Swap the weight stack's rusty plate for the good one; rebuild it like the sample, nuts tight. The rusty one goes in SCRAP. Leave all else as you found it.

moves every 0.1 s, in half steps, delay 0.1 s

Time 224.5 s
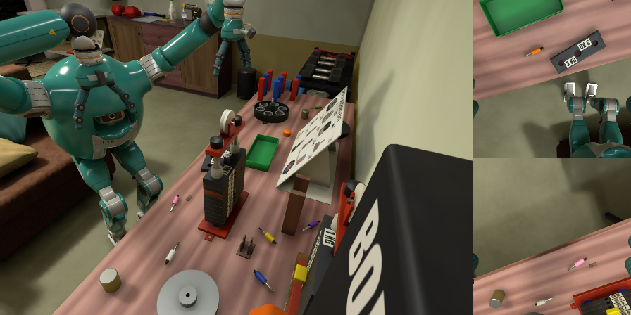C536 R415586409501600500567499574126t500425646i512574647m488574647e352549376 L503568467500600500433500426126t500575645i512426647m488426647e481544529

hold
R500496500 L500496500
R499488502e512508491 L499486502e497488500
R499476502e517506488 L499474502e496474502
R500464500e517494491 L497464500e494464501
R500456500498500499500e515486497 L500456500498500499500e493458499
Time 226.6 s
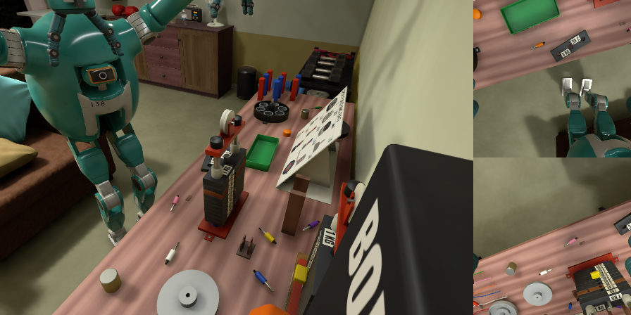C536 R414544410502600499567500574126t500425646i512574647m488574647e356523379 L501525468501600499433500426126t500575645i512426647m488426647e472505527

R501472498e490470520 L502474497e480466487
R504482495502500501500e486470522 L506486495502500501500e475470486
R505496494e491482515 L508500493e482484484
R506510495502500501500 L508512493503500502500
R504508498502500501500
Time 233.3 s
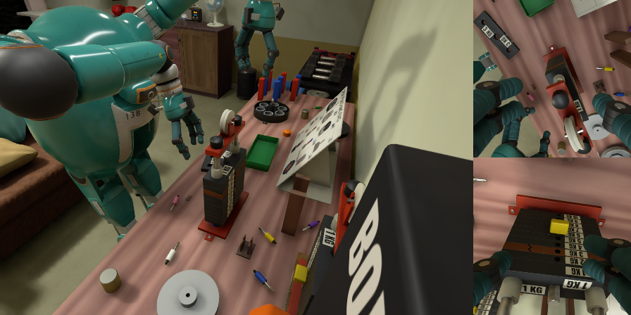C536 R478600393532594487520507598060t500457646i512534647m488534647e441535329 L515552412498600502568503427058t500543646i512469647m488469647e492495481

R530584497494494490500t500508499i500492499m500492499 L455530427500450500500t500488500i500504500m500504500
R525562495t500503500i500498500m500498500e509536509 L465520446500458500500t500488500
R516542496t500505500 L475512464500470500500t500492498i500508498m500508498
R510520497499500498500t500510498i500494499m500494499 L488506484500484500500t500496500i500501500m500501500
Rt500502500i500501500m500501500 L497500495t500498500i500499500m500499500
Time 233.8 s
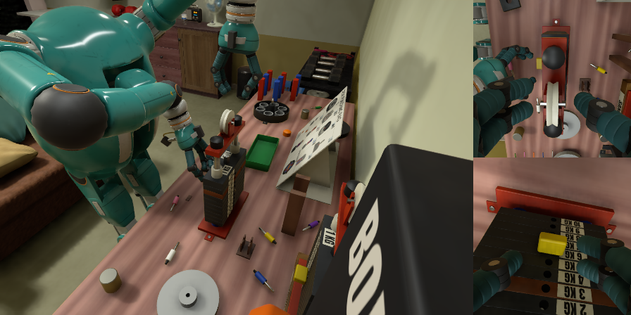C536 R485620392539591484516510598047t500465645i512530646m488530646e445548332 L505559395497600502592504460033t500527646i512477647m488477647e487497466

Ri500502500m500502500
R500500500t500497501
L499502498
R502506499 L494506485
R505514497 L488514470
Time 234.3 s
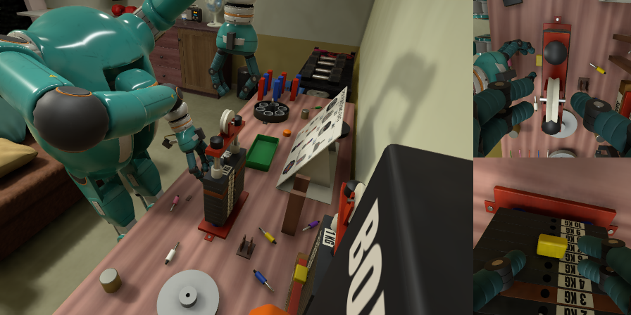C536 R485621392539591484516510598045t500468645i512530646m488530646e445548332 L504559394497600501593503462032t500525646i512476647m488476647e487497465

R510526494 L485526465
R514532492 L487534468
R513530495 L494538481
R510524497 L499536494
R506514499 L500522500
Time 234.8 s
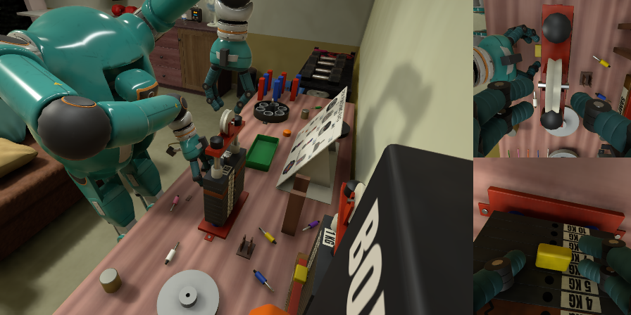C536 R488627391539591484517510598045t500468645i512530646m488530646e445552332 L501567387497600502593503462032t500525646i512476647m488476647e486501458

hold
L500500500
R499500498500502500500
hold
R500500500
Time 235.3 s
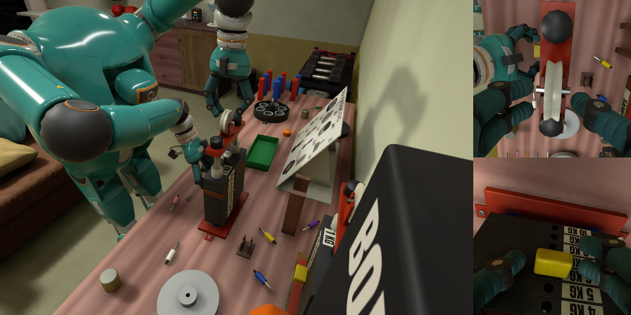C536 R489629390539591484517510598045t500468645i512530646m488530646e445554332 L501569387497600501593503462032t500525646i512476647m488476647e487502458

Rt500504500i500496500m500496500 Lt500495500i500504500m500504500
Rt500508500i500494500m500494500 Li500505500m500505500
Rt500504499i500497500m500497500 Lt500494500i500505500m500505500
Rt500502500i500498500m500498500 Lt500494500i500505500m500505500
Rt500504500i500496500m500496500 Lt500495500i500505500m500505500
Lt500494500i500505500m500505500
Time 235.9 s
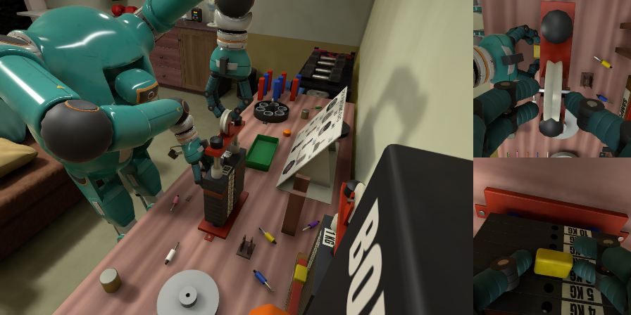C536 R489629391539591484517510598035t500473645i512526646m488526646e445554332 L501569387497600501593503462020t500518646i512481647m488481647e487502458

Rt500504500i500496500m500496500 Lt500495500i500505500m500505500
Rt500503500 Lt500494500i500505500m500505500
Rt500509497i500494498m500493498 Lt500497498i500502499m500502499
Rt500514495i500490497m500489497 Lt500491496i500507497m500507497
Rt500514495i500491497m500488496 Lt500485492i500511495m500511495
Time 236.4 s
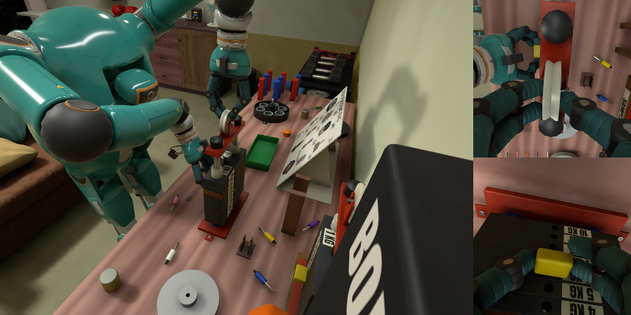C536 R489629391539591484517510598026t500479645i512521646m488523646e445554332 L501569387497600501593503462011t500514646i512486647m488486647e487502458

Ri500493498m500486496 Lt500484492i500512495m500512495
R498500501t500511496 L500498500i500512495m500512495
R490500506t500509497i500500501m500489497 L500488500
R478500510t500507498i500503501m500490497 L500474500t500485493
R471500514t500505499i500504502m500491498 L498456501
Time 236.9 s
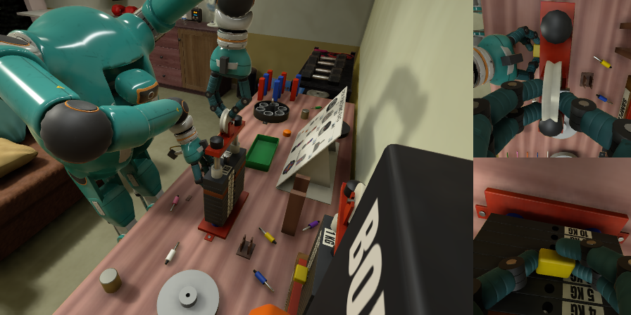C536 R488629391539591484517510598019t500481644i512511643m488523647e445554332 L501569386497600501593503462009t500512645i512486646m488486646e487502458

R471500514t500503499i500504501m500493498 L499442503
R473500513t500502500i500504502m500494499 L500444509
R474500510i500504501 L504456516
R485500506 L509474532
R495500503t500502499m500495499 L512486550
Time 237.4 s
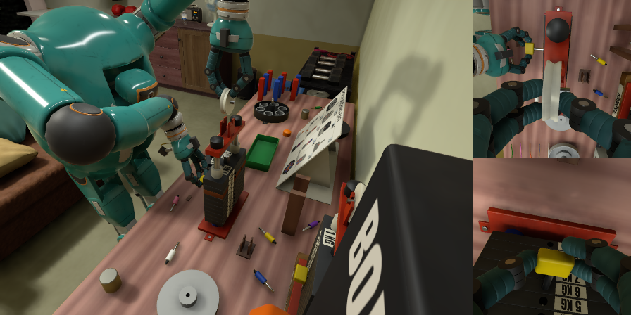C536 R481629394539590484517510598024t500479645i512517646m488523647e445555333 L501556388497600501593503462009t500512645i512486646m488486646e485497460

Ri500502500m500496499 L517496575
Rt500501499 L520498594
Rt500503499i500500501m500495498 L521500603e514480600
Rt500506498i500497499m500493498 L522500605e508484601
Rt500510497i500495498m500490497 L522500605e505492600
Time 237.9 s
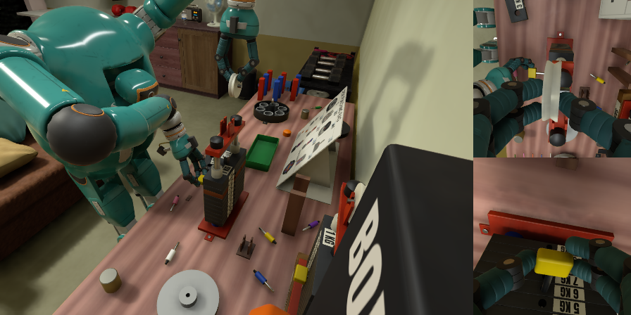C536 R480629394539591484517510598026t500478645i512519646m488523647e446556333 L506554409497600501593503462009t500512645i512486646m488486646e489492481

L524500604e502498598
Rt500508498i500498500 L525500605e499504597
Rt500506498m500492498 L523500606e495508594
Rt500505499i500501501e502494499 L522500600e490512588
Rt500503499i500502500m500493498 L519498592e487510579
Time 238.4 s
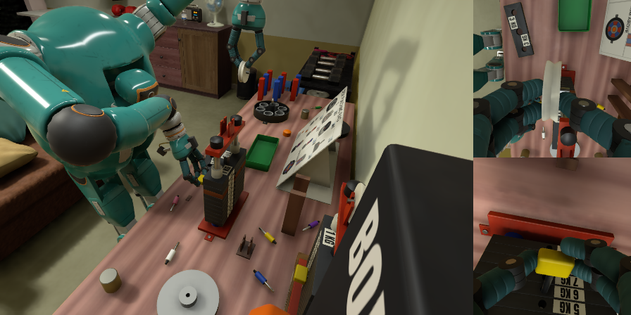C536 R480629394539591484517510598022t500480645i512515645m488523647e446556333 L512554438497600501593503462009t500512645i512486646m488486646e489492508

Rt500502500i500503501m500494499 L514498570
Rt500501500i500503501m500495499 L511504549
L506500524
Ri500502500m500496499
Rt500501499i500502500m500497499
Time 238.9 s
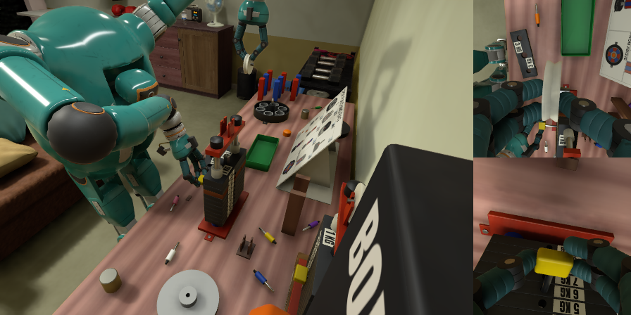C536 R480629394539591484517510598025t500478646i512518646m488523647e446555333 L516554455497600501593504462009t500512645i512486646m488486646e487495522

hold
Rt500501500m500498500
Rt500501500i500499500m500499500
R500502500t500500501i500499500m500501500
R500504500t500498500i500502500m500502500
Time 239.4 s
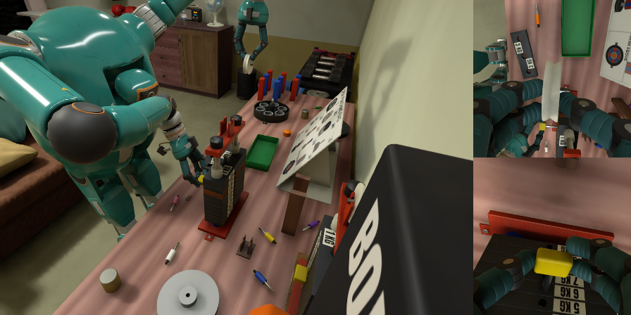C536 R480629394539591484517510598027t500478646i512520646m488523647e446555333 L516554455497600501593504462009t500512645i512486646m488486646e487495522

R500506500t500497500i500503500m500503500
R500506500i500503500
R500502500i500503501m500500499
R497492502m500499500
R494484501m500499500
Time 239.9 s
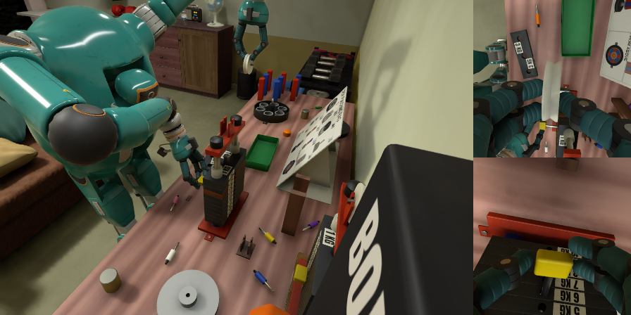C536 R480630394539591484517510598032t500475646i512522646m488526647e446556333 L516554455497600501593504462009t500512645i512486646m488486646e487495522

R494480501i500501500
R495478503502502499500
R497466502509518500500i500501500
R500454500518538499500
R502436499529562498500
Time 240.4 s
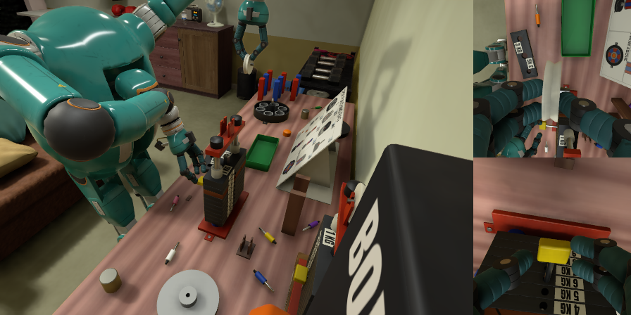C536 R479624395539591484523507597033t500474646i512524647m488525647e445553333 L516554455497600501593504462009t500512645i512486646m488486646e487495522

R502424499537580497500e486478483
R502416499538588499500
R502414499537590500500
R502414499535592501500
R502416499533592502500
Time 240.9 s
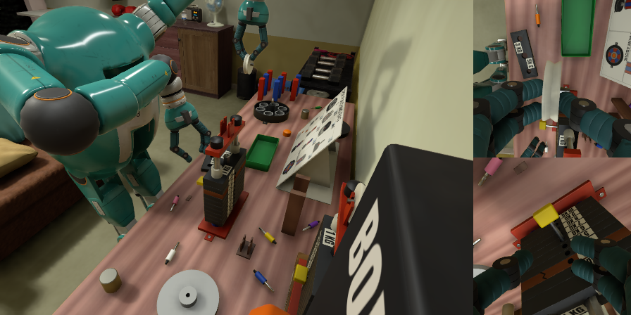C536 R479603395530595489581481556033t500474646i512524647m488525647e442547329 L516554455497600501593504462009t500512645i512486646m488486646e487495522

R502416499531592503500e497462499
R503416498529594502500e497456502
R505418497525596504500e497456502
R508420493524596507500
R514434481523594508500
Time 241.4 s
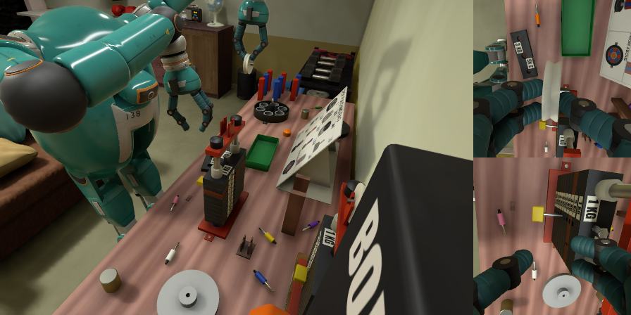C536 R479580395521598495592479468033t500474646i512524647m488525647e441537329 L516554455497600501593503462009t500512645i512486646m488486646e487494522

R522448469523594508500
R532464455519596510500 Lt500486494i500513495m500513495
R541478443518596511500
R546490435513596511500
R546500435511592512500e483478491
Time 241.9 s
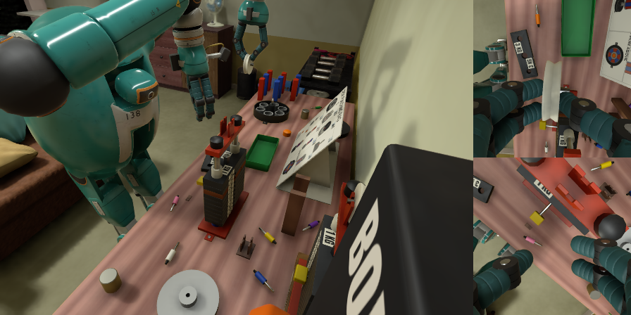C536 R486567385510600502532499405033t500474646i512524647m488525647e438531326 L516554455497600501593504462009t500512645i512487646m488487646e487494522

R537506447509574511500e485474494
R526508460507554508500
R515516478502530503500
R508522489
R503514496
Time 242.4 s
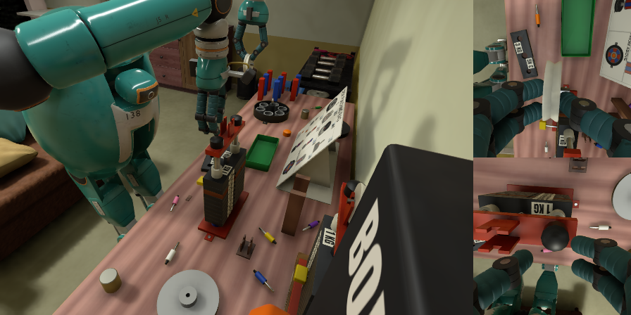C536 R494569373503600506472506404033t500474646i512524647m488525647e435529325 L516554455497600501593504462009t500512645i512487646m488487646e487494522

hold
R500500500
hold
R501502502
R502514503
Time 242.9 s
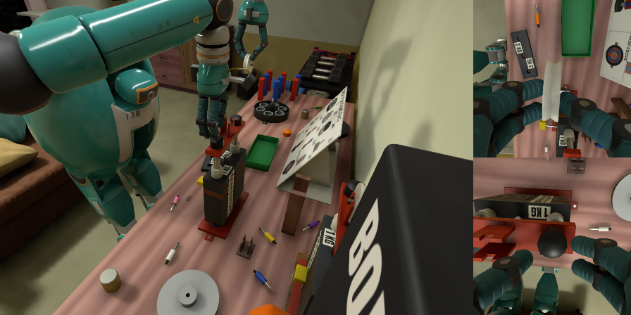C536 R495571372503600506472506404033t500474646i512524647m488525647e435530325 L516554455497600501593504462009t500512645i512487646m488487646e487494522

R502526503500498500500
R502532503
R501530502
R500520500
hold
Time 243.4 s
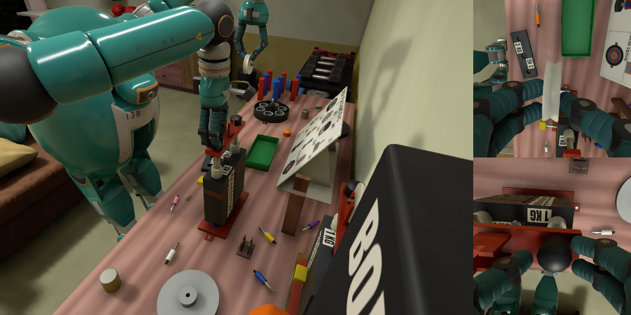C536 R495578373503600505473506404032t500475646i512524647m488525647e436533324 L516554455497600501593504462009t500512645i512487646m488487646e487494522

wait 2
Rt500506500i500495500m500495500
R498502501
Rt500506500i500495500m500495500
R500502500t500502499i500499499m500499499
Rt500514494i500490496m500490496
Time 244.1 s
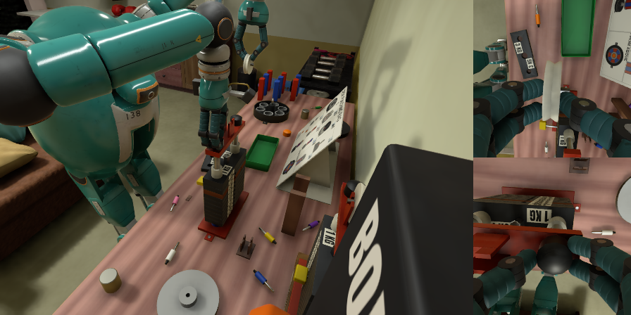C536 R495578373503600506473506404026t500479646i512521647m488522647e436533324 L516554455497600501593504462009t500512645i512487646m488487646e487494522

R500502500499492498500t500526487i500480492m500480492
R500500500498450497500t500534481i500473489m500473489
R499498498496406493500
R499498498495386491500
R499498498497382490500e495506496
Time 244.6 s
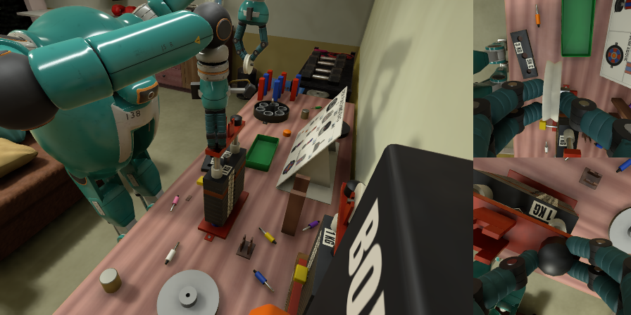C536 R495578373504600505519504402021t500481645i512520646m488520646e436535324 L516554455497600501593504462009t500512645i512487646m488487646e487494522

R501498497497382490500
R501498497495380491500
R503498498495382491500
R503498498497382490500
R503498498497382490500t500531483i500474488
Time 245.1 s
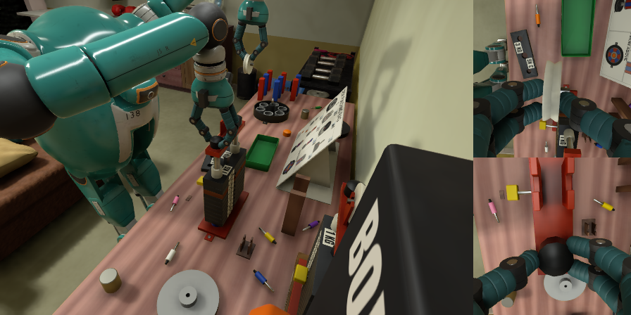C536 R494578373505600507596497473021t500482644i512520646m488520646e435538323 L515554455497600501593504462009t500512645i512487646m488487646e487494522

R504498500496380489500e499504498
R505498502496382489500
R505498502497382490500
R506498503497380490500
R505498504499380489500
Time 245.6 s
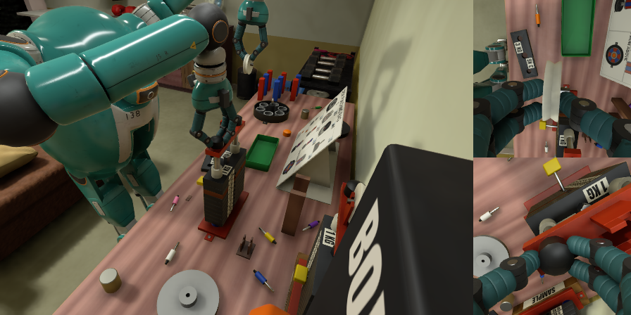C536 R494578372505599509566490574021t500482644i512520647m488521647e435540322 L515554455497600501593504462009t500512645i512487646m488487646e487494522

R505498504499380489500
R504498507497380490500e505504504
R504498507497382490500t500530485i500473488m500473488e506502506
R502498508500380491500e507504505
R501498506500380491500e504490503
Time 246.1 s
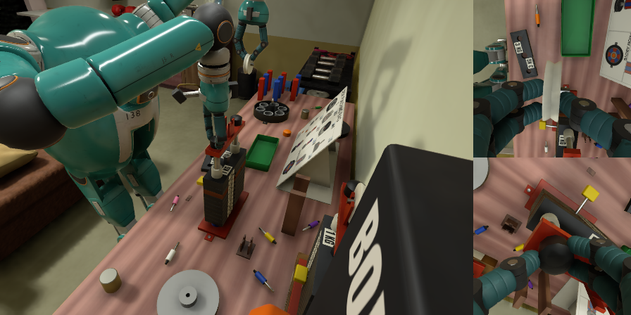C536 R495578372503600509462493592021t500482644i512520646m488520647e436542324 L516554455497600501593504462009t500512645i512487646m488487646e487494522

R499498507498380492500e501484502
R499498507497380490500
R498498505498380492500
R498498505498382492500
R497498504498390492500
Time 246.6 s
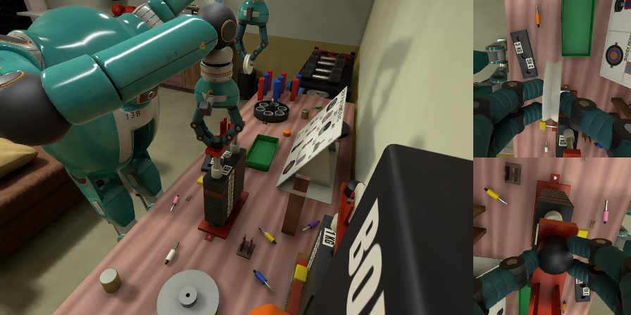C536 R496578372501600508400500507021t500481645i512520646m488520647e437541325 L516554455497600501593504462009t500512645i512487646m488487646e487494522

R497500504499430494500
R498500501499474498500
hold
hold
R498498501t500525489i500480493m500480492
R498496501500508500500t500509497i500493498m500493498e496490497
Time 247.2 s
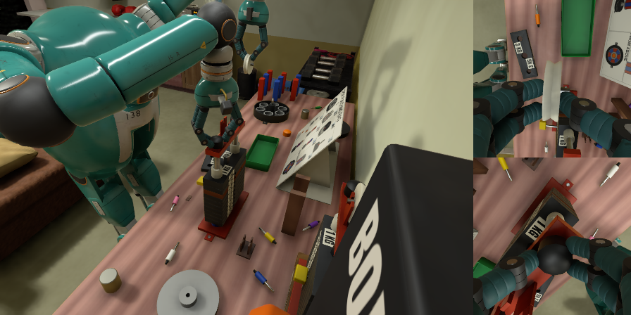C536 R495578373501600507406503465021t500481645i512520646m488520647e438542325 L516554455497600501593504462009t500512645i512487646m488487646e487494522

R498488501502550503500t500499500i500501500m500501500e496480497
R500480500504594507500t500498500i500502500m500502500e491462496
R500472500504614507500t500498500i500503500m500503500e489458497
R497472499504618507500e489468497
R499490498505620509500t500498500m500503500e491484496
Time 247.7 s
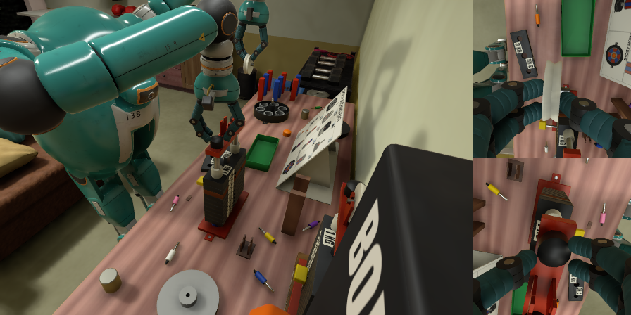C536 R495574373501600508402500522027t500478645i512522646m488522647e437536325 L516554455497600501593504462009t500512645i512487646m488487646e487494522

R501500497505618509500t500498500i500501500e493490495
R499500498505618509500t500498500i500501500
R497500499505620509500i500501500
R500498500503620510500t500499500
R500500500503618510500e492482498
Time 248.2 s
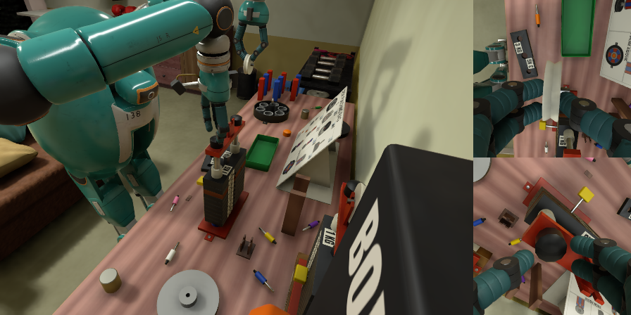C536 R495573372503599511477490597032t500475645i512524646m488525647e434532323 L516554455497600501593504462009t500512645i512487646m488487646e487495522

R500500500505618509500
R497500499505618509500
R498500501505620509500
R498500501505620509500e495480503
R498498501503618510500
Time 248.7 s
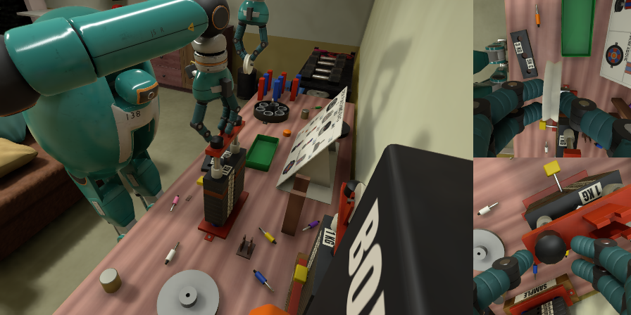C536 R495573372506599510577489563032t500475646i512524646m488525647e433529323 L516554455497600501593504462009t500512645i512487646m488487646e487495522

R501498502503618510500
R501502502505620509500
R500500500504618507500e497480504
R500500500504618507500
R501500502505618509500
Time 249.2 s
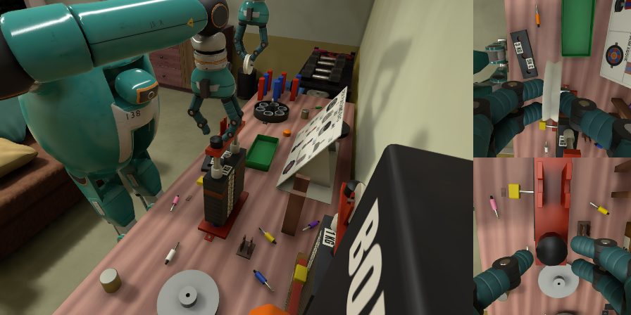C536 R495573373506600507591497459032t500475646i512524646m488525647e432524324 L516554455497600501593504462009t500512645i512487646m488487646e487494522

R501508502505620509500
R500516500503620510500e502486508
R500522500503620510500e502486508
R502518499504610507500e503490505
R502514499503568505500
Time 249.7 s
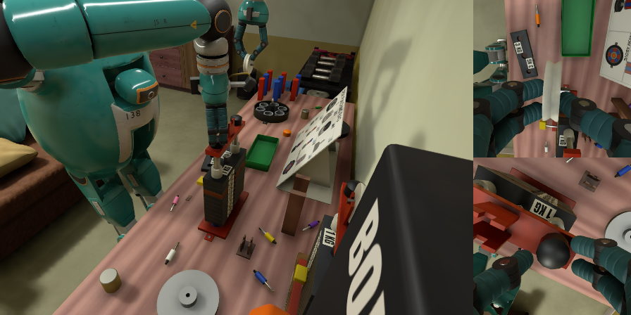C536 R495576373504600505504505400032t500475646i512524646m488525647e432520326 L516554455497600501593504462009t500512645i512487646m488487646e487494522

R500504500501524502500
Rt500499500
hold
R500500500500500500500t500504500i500496500m500495500
R500502500t500505500i500495500m500494500
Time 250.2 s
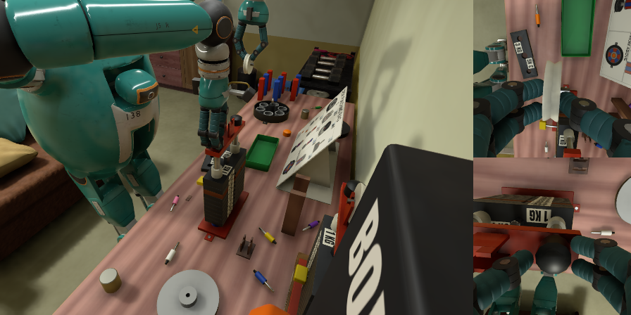C536 R495578373503600505473506404032t500475645i512524646m488525647e433520326 L516554455497600501593504462009t500512645i512487646m488487646e487495522

Rm500494500
R500502500t500499500i500495500m500499500
R500502500499492498500t500506498i500496499m500495498
R500502500498452497500t500512496i500492498m500490497
R498500501497408495500t500518494i500489496m500487496
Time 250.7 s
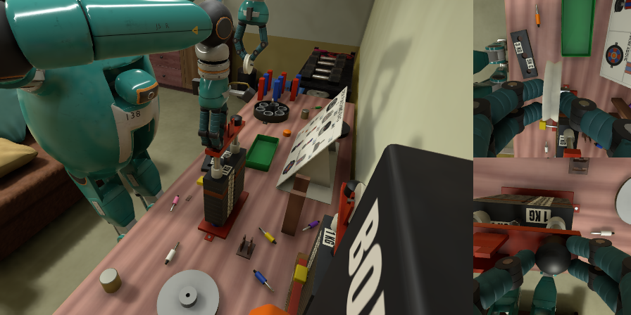C536 R495578373503600505475506403026t500477645i512520647m488520647e433520326 L516554455497600501593504462009t500512645i512487646m488487646e487495522

R498500501496386493500t500516494m500488496
R499500498495382491500t500516494i500488496m500487496e496512493
R499500498497380490500
R499500498497382490500
R502500499495382491500
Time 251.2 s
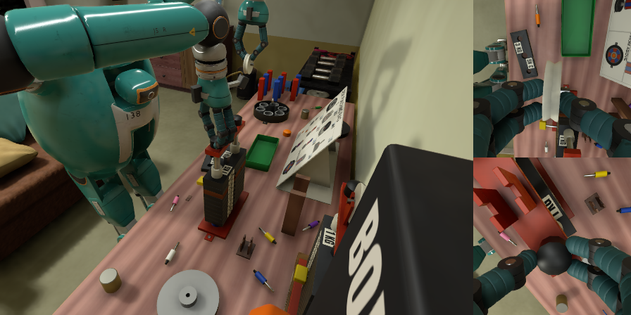C536 R495578373506600506568501426023t500480645i512520647m488520647e432524324 L516554455497600501593504462009t500512645i512487646m488487646e487495522

R502500499495380491500e498512497
R502500499495380491500
R502500499497382490500
R502502499497382490500i500487495m500486495
R503500501497380490500e503512498
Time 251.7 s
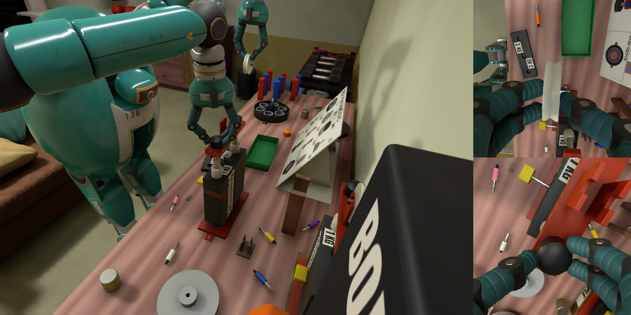C536 R494578372506599508596492528023t500480645i512520647m488520647e432529323 L516554455497600501593504462009t500512645i512487646m488487646e487494522

R504500503495380491500
R504500503497380490500
R504500503497380490500
R502500503497382490500e506508503
R502500503498382492500
